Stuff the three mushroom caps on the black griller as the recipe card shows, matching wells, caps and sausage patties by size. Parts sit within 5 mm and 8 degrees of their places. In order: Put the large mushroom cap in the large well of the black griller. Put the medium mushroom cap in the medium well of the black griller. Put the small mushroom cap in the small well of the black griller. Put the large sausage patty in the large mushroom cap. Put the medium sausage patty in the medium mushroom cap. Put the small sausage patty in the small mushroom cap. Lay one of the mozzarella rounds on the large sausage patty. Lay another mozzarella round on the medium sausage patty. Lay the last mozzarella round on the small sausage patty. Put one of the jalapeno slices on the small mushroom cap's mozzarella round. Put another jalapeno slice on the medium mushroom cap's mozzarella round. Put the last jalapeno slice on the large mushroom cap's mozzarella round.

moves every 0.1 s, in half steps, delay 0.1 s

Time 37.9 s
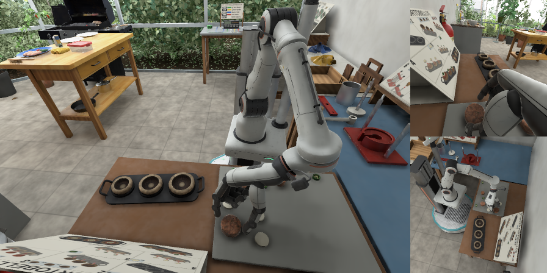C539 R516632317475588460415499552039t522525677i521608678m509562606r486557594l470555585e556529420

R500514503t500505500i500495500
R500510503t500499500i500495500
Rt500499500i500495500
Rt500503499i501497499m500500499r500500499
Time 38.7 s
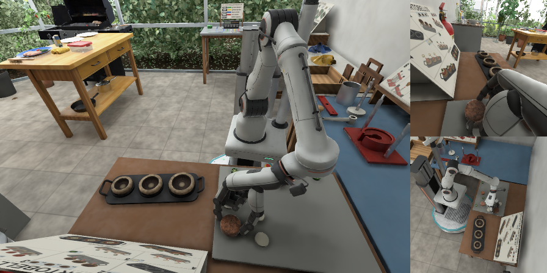C539 R516634317475588460415499552032t521529676i522603678m509561601r486557590l470556581e556530419

R498494501m500500495r500500496
R498488501m500500496r500501496l501501497
R498482501m500500496r500501496l500501497
R498470504m500500496r500501496l500501497
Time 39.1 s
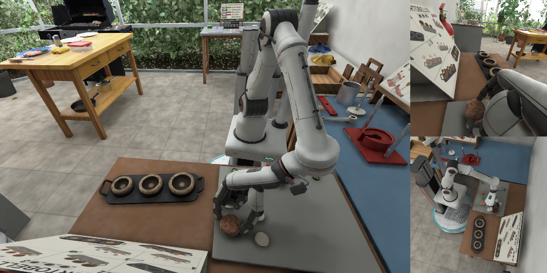C539 R515632317475588460415499552031t521530676i522604678m509561595r486558585l470558577e556529420

R494456509500504500500m500500496r500501496l500501497
R481448521500510500500m500501496r500501496l500501497
R464448536500512500500
R448460550500516500500m500502498r499502498l500501498
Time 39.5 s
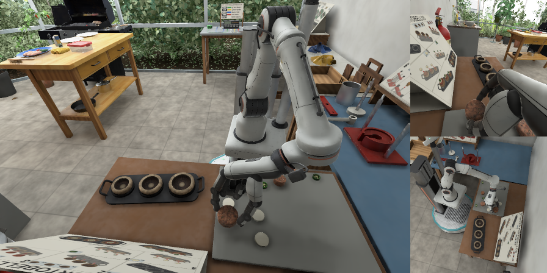C539 R511622322473588461418500557032t521530676i522603678m509562590r486559581l469559573e555528426

R437474563500520500500
R433488568500520500500
R432494569500522500500
R432498567501522502500
